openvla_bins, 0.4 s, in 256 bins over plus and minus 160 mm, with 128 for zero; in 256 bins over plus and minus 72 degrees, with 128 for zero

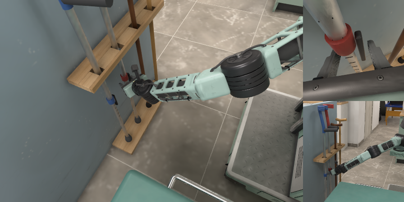R -117 -92 933, -51 -26 82, 77 -58 29, 54. Camera 1140, -8 -54 -84

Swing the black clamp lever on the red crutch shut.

148 137 96 128 127 127 202
